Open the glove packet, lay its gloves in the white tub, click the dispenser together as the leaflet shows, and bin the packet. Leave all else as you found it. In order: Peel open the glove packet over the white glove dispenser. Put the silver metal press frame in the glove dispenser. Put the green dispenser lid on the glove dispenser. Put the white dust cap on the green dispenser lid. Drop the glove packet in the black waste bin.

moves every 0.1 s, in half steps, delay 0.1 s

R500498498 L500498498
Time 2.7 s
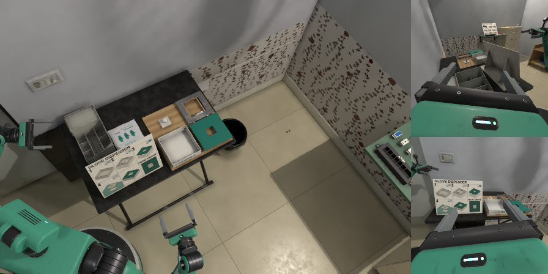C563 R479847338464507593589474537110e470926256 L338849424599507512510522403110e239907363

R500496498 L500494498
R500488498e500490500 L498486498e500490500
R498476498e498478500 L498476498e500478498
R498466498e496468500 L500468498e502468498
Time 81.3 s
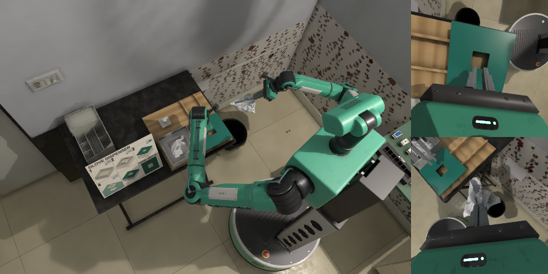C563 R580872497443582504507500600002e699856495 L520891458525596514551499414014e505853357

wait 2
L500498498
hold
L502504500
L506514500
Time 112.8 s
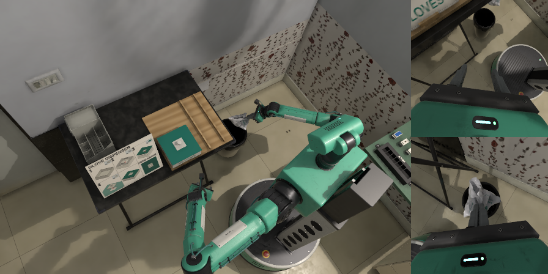C563 R591971522445581519533500595002e706904479 L514910384519582554594500467059e504812277

R502538500e500540500 L502536500e500542500
R502538500e498540500 L502538500e500546498
R500536500e498540500 L500536498e500542500
R500536500e498540500 L500536498e500540500
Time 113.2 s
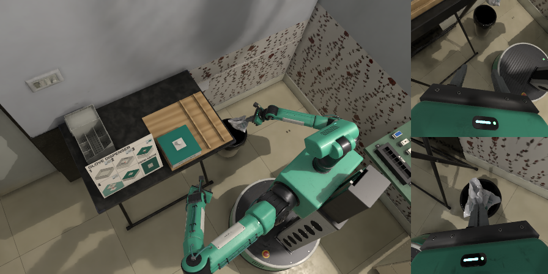C563 R591980522445581519533500595002e706913479 L514919384519582554594500467059e504820277

R500534500e500538502 L502534500e500540500
R502530500e502538502 L502530498e500532502
R502520500e502530502 L502520498e500520502
R502508500e500516502 L502508498e500512502
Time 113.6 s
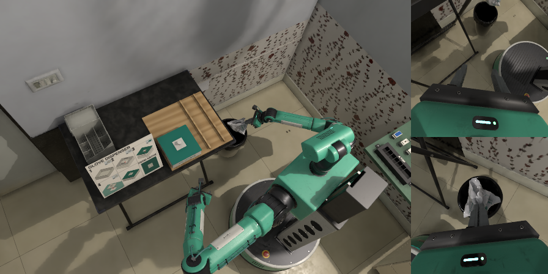C563 R591987522445581519533500595002e706921479 L514926384519582554594500467059e504828278

Le500506502
hold
hold
R500502498 L502500500
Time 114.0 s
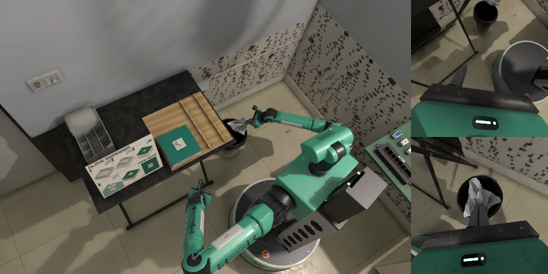C563 R591987522445581519533500595002e706923479 L514927384519582554594500467059e504828278

hold
R498506500
R492514502
R482528505
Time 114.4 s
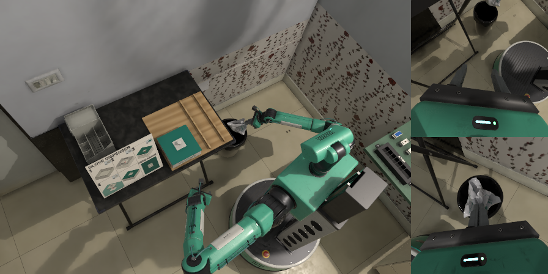C563 R591989522445581519533500595002e706923479 L514927384519582554594500467059e504829278

R472544507
R466558509
R460562511
R460566509
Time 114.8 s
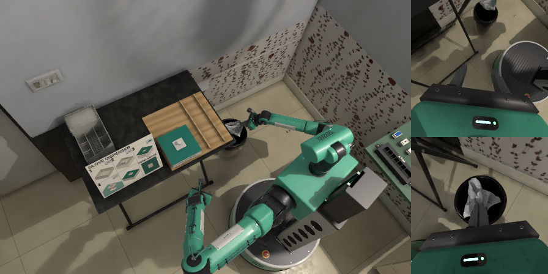C563 R584999524445581519532500595002e697927478 L514927384519582554594500467059e504829278

R462566509
R468564507
R478562505
R486560502
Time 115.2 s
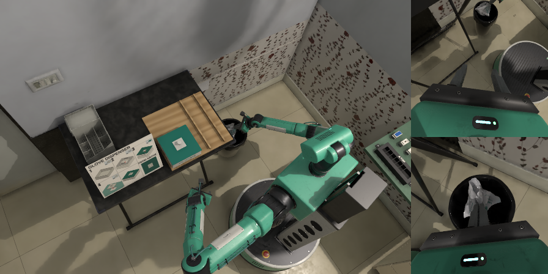C563 R576999526445581519532500595002e683931476 L514927384519582554594500467059e504829278

R492558500
R498556498498502502500
R498552500
R500542500500500500500
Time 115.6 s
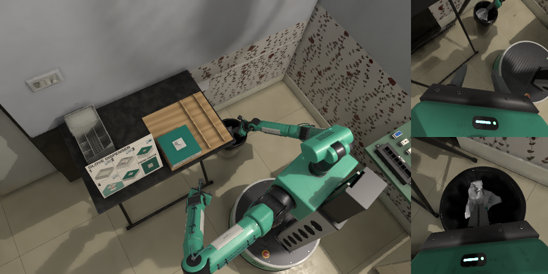C563 R574999526444581519533501594002e672933475 L514927384519582554594500467059e504829278

R500526500502500500528
R502512500
R500502498500500500540
R500496500498500500530
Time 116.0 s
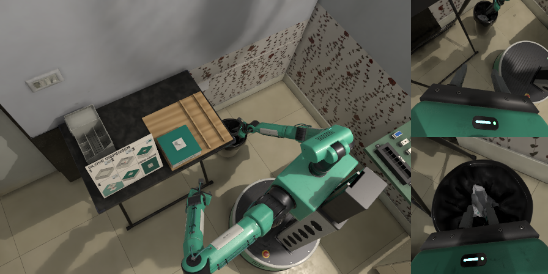C563 R574999527444581520533500594040e667933474 L514927384519582554594500467059e504829278

R500496500500500500519
R502496500
R502492498
hold
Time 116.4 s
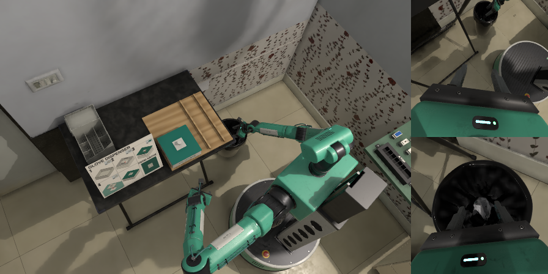C563 R574999527444581520533500594070e667933474 L514927384519582554594500467059e504829278

hold
hold
R500498500
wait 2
R502490500
R502476500
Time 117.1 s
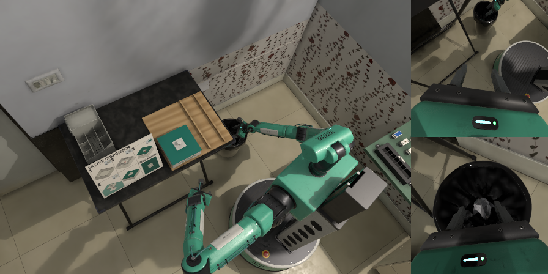C563 R574999527444581520533500594070e668933475 L514927384519582554594500467059e504829278

R504454500
R506430500500500500503
R512414498
R522410497498500500503
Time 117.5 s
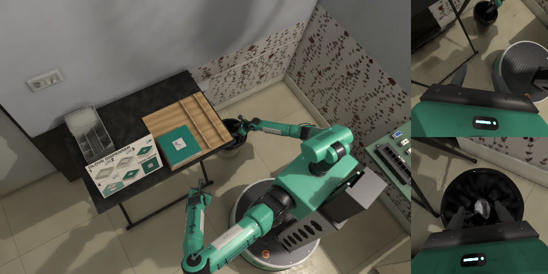C563 R575999526444581520533500594073e676932476 L514927384519582554594500467059e504829278

R532412491
R540412487500498500503
R545418484
R545424484500500500500
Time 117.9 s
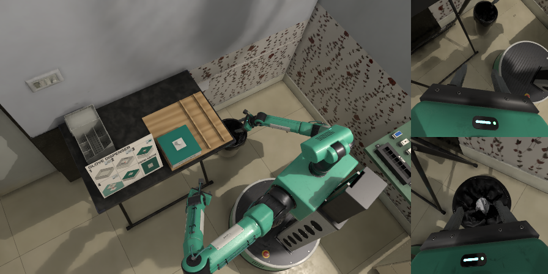C563 R581999525445581519533500594079e692929478 L514927384519582554594500467059e504829278

R534440487
R522460493
R512480496
hold
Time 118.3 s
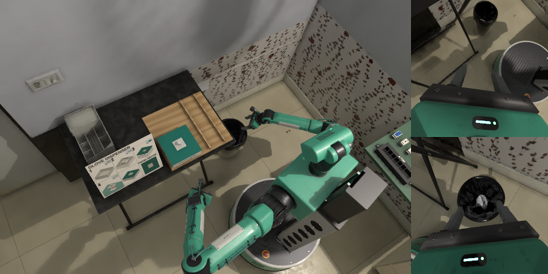C563 R589990522445581519533500594079e703925479 L514927384519582554594500467059e504829278

hold
hold
hold
hold
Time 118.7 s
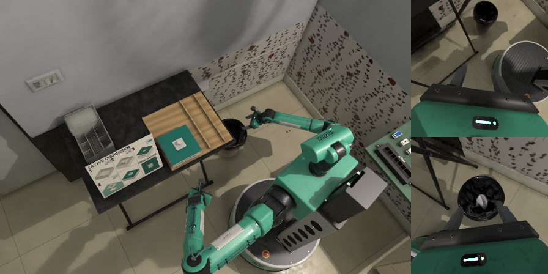C563 R589989522445581519533500594079e704924479 L514927384519582554594500467059e504829278

hold
R500498500
hold
hold
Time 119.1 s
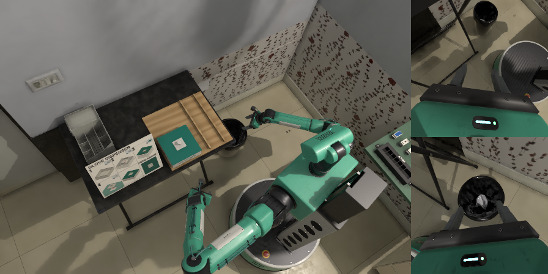C563 R589989522445581519533500594079e704924479 L514927384519582554594500467059e504829278

done
